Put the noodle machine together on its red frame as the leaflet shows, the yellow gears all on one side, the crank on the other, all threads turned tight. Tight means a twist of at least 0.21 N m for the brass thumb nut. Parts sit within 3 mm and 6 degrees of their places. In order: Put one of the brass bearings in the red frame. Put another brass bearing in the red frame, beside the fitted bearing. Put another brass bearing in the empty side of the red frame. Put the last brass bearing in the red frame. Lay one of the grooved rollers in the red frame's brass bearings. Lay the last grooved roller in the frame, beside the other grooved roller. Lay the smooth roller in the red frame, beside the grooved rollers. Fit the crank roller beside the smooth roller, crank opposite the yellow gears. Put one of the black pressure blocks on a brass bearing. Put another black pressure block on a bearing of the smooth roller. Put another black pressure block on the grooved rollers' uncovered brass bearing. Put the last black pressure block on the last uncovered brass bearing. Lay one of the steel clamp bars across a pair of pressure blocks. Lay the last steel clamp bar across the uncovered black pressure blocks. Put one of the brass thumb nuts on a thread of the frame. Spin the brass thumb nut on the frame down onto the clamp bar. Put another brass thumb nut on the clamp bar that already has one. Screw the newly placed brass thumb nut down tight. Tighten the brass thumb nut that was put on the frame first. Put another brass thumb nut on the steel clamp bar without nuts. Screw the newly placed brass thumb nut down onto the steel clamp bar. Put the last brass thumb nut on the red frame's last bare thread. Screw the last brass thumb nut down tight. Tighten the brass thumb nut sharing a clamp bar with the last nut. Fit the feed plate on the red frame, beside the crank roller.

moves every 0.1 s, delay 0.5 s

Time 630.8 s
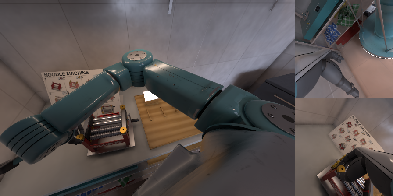C545 R431599290500600500456500590020t514529624i524563626m506564625e492542321 L443690164505589454542457420096t515512623i521394624m504394625e474582125 E459545

Rt500495500i500507500m500505500
Rt501493500i500508500m500506500
Rt501495500m500505500
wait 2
R498501505
R495502510e503497502
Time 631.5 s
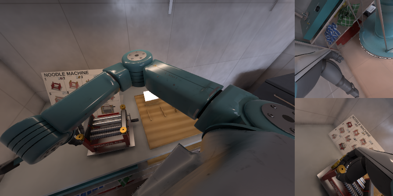C545 R431599290500600500456500590031t514524624i524569626m506570625e492542321 L443690164505589454542457420096t515512623i521394624m504394625e474582125 E459545

R488501508500496500500
R482500504500491500500t500501500
R481500508501489500500t501505500
R485500515501488501500t502508500
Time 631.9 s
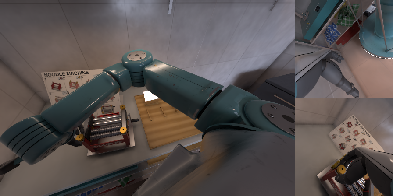C545 R431599291500600500455500590038t515520624i524573626m506573625e492542321 L443690164505589454542457420096t515512623i521394624m504394625e474582125 E459545

R496500519500488501500t500510499
R506500518500488500500t497509499
R514500511500488500500t493506499
R517501501500488500500t492500500
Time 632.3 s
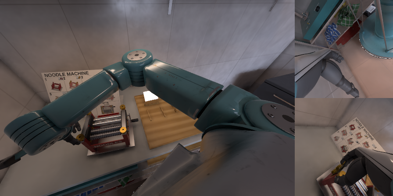C545 R425600293500600500448501585045t515514625i524573626m506573625e492541322 L443690164505589454542457420096t515512623i521394624m504394625e473582126 E459545

R515501490500488500500t494496500
R510501482500487500500t497494501e506496504
R500500479500488500500t499493501
R491500480500488500500t502493501
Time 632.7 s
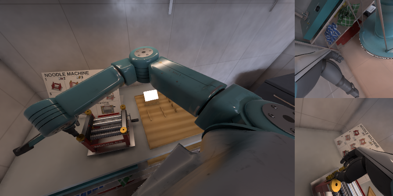C545 R424600300500600500434500575033t520526624i524573626m506573625e497541326 L443690164505589454542457420096t515512623i521394624m504394625e474582126 E459545

R483500484499488500500t507494501
R479500493500488500500t511500501
R480499504500489501500t511507501
R485499513500489501500t507512500
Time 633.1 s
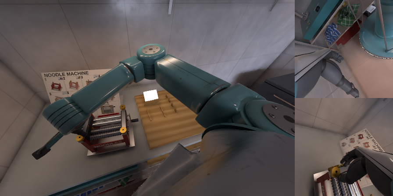C545 R429600296500600500422500562033t509526623i524573626m506573625e502540330 L443690164505589454542457421096t515512623i521394624m504394625e473582125 E459545

R495500518500489501500t501513499
R505500518500488500500t496511499
R514501512500488500500t494505499
R519501503500488500500t492498500
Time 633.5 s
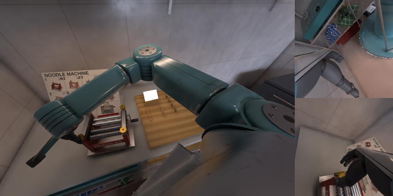C545 R423600291500600500412500547049t515510625i524573626m506573625e499540328 L443690164505589454542457420096t515512623i521394624m504394625e473582126 E459545

R518502491500488500500t492492501e513497507
R513502482500488500500t494488502
R503502477500488499500t498485503
R494501476499488499500t504487502
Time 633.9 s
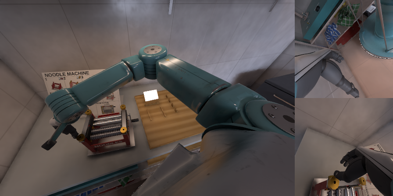C545 R422599296500600500405500532030t523529623i524573626m506573625e504541331 L443690164505589454542457420096t515512623i521394624m504394625e474582126 E459545

R485500482499488500500t509494501
R480500492499488501500t511502501
R481500503500488501500t509509500
R486500513500488500500t503514500
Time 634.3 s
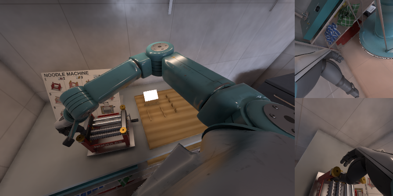C545 R428600293499600501401499516033t507525623i524573626m506573625e509540334 L443690164505589454542456421096t515512623i521394624m504394625e473582125 E459545

R496500518500489500500t497516499
R505500520501489501500t491514499
R514500515501488501500t487507500
R520502505500487500500t487496501e517498509
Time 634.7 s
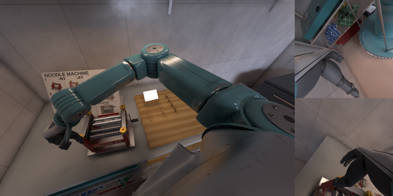C545 R422600287500600500400500497052t518506625i524573626m506573625e505540332 L443690164505589454542457420096t515512623i521394624m504394625e473582126 E459545

R520503492500487499500t490489502
R516503483500488499500t495483503
R506502477500488499500t502481504
R497501475499488499500t509485503
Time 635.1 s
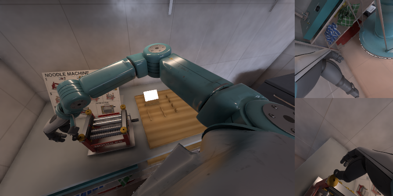C545 R422599292499600500402499481027t524531622i524573626m506573625e507541333 L443690164505589454542457420096t515512623i521394624m504394625e474582126 E459545

R488501481499488500500t512496502
R483501490499488500500t515507501
R483500501499488500500t512517501
R486500510499488501500t506525500
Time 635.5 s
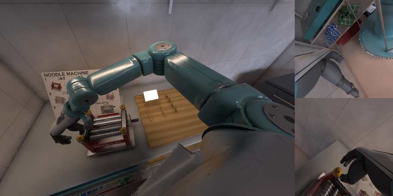C545 R428599289499600500407500464035t502523623i524573626m506573625e512540335 L443690164505589454542456421096t515512623i521394624m504394625e474582125 E459545

R494500514500488501500t499530499
R501499516500488502500t494533499
R508499511500488502500t489533498
R513500502500487501500t488531497
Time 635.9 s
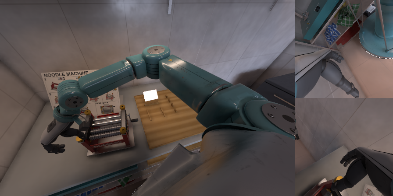C545 R424600284501600500415501448061t519497624i524573626m506573625e506542332 L443690164505589454542457421096t515512623i521394624m504394625e473582125 E459545

R514500489500487500500t490527495e504501502
R510500482500488500500t490523495
R502499477499488500500t492520495
R493499477499488500500
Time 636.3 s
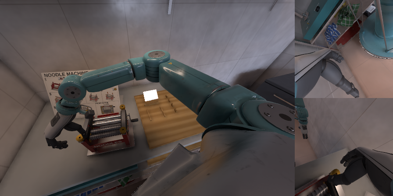C545 R424600289501600500423500436052t532506624i524573626m506573625e506545333 L443690164505589454542457420096t515512623i521394624m504394625e473582126 E459545

R484499486500488501500
R482500496500488500500t496500500
R487500506499488500500t502485504
R493500512500488500500t503482504
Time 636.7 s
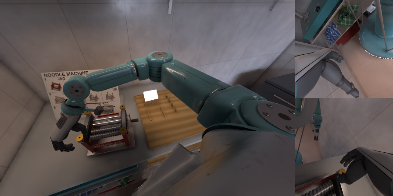C545 R431600286500600501437501422036t517522624i524573626m506573625e509546334 L443690164505589454542457421096t515512623i521394624m504394625e473582125 E459545

R501500516500488500500
R509500516500489500500t502492501
R516500517500493500500t503493501
R520501516t504492501e516497512
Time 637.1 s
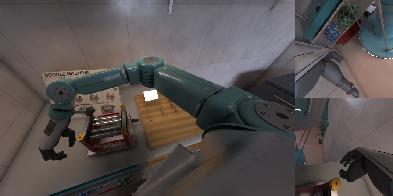C545 R426600281500600500452500412021t511537621i524573626m506573625e502549329 L443690164505589454542456421096t515512623i521394624m504394625e474582125 E459545

R515500509t505494501e513496509
Rt501499500
R500500500t499502500
hold
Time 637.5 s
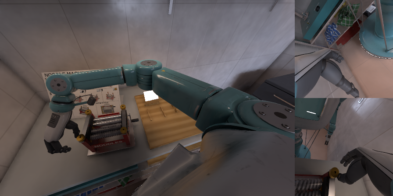C545 R426599287500600499466499406033t512526623i524573626m506573625e500551328 L443690164505589454542457420096t515512623i521394624m504394625e474582126 E459545

hold
hold
R498500494
R498500488501499500500
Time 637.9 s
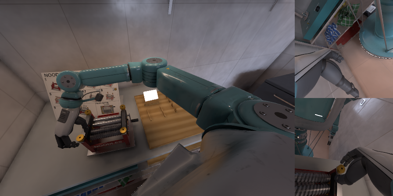C545 R431600291500600499468499405041t516518624i524573626m506573625e505551331 L443690164505589454542457420096t515512623i521394624m504394625e474582126 E459545

R504501484501495500500
R510500484500491500500
R507500481499489500500
R500499479499488500500t501507500
R491499484499488500500t500510499
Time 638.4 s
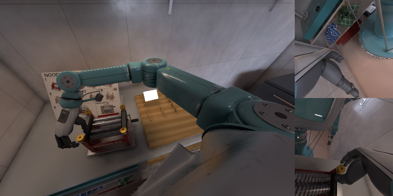C545 R431600290500600499468499405038t515520624i524573626m506573625e504551331 L443690164505589454542457420096t515512623i521394624m504394625e474582126 E459545

R484500492500488500500t497511499
R482500503500487500500t492509499
R486501512500487500500t490502499
R496501518500488501500t490497500
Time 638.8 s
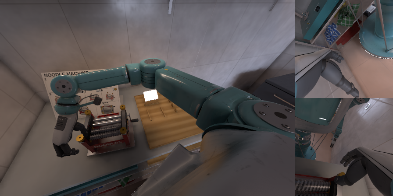C545 R433600284500600500478500402045t515513625i524573626m506573625e502551329 L443690164505589454542456421096t515512623i521394624m504394625e473582125 E459545

R507501519500488500500t495494500
R515501515501488500500t498491501
R520501507500488500500t503492502e509497509
R522501499500488499500t507492502
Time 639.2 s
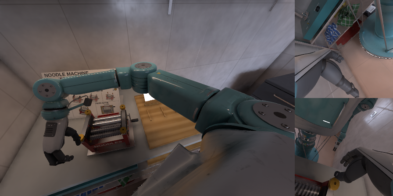C545 R429599280501600500496500400031t521528624i524573626m506573625e494552323 L443690164505589454542457420096t515512623i521394624m504394625e473582126 E459545

R521500491500489499500t511497502
R513500483500489499500t515504502
R504500480500488499500t518512501
R495500483500488499500t517521501
